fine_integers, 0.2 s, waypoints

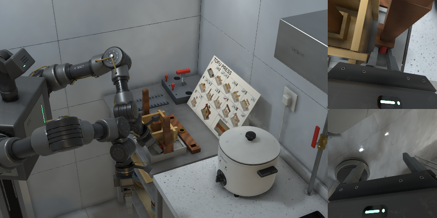R 548 -266 137, 11 -31 -94, 23 -92 33, 110. L 609 153 56, 46 27 -84, 50 -87 0, 24. Base. Camera 777 -1365 1316, -8 82 -56, 100 9 0
54758,-26615,13701,27894,3560,943,11000,60853,15280,5649,-27879,-7382,-8079,2422,0,0,0

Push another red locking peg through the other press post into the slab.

54703,-26651,13697,27895,3559,944,11000,58678,14049,6337,-27791,-7503,-8253,2422,-2,-1,-12
